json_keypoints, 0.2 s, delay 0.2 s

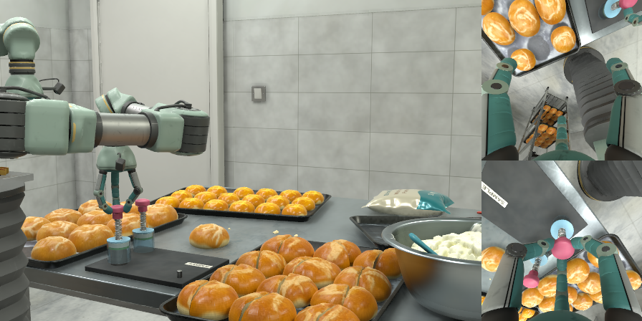R 493 -134 153, 0 0 -100, -17 99 0, 29, tips 0 -21 145, 20 12 146, -19 11 145. L 443 91 320, 0 0 -100, 0 -100 0, 142, tips 0 82 147, 71 -41 147, -71 -41 147. Camera -732 -966 456, 91 38 -13, 39 -92 -1
{"right": {"points": [492.2, -133.7, 273.3, 496.7, -157.5, 153.3, 488.4, -109.6, 153.3], "thumb": [0.0, -20.7, 145.4], "index": [20.4, 12.4, 145.5], "middle": [-19.1, 11.5, 145.2]}, "left": {"points": [442.9, 90.9, 440.4, 442.8, 9.9, 320.3, 442.7, 172.0, 320.5], "thumb": [0.0, 82.0, 146.6], "index": [71.1, -41.0, 146.5], "middle": [-71.1, -41.0, 146.5]}}

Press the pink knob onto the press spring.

{"right": {"points": [492.1, -133.5, 258.7, 494.9, -150.3, 138.8, 489.1, -116.9, 138.7], "thumb": [0.0, 12.0, 124.7], "index": [-19.6, -10.7, 112.4], "middle": [19.8, -10.5, 112.5]}, "left": {"points": [443.4, 90.7, 440.2, 443.2, 9.9, 320.1, 443.1, 172.0, 320.3]}}
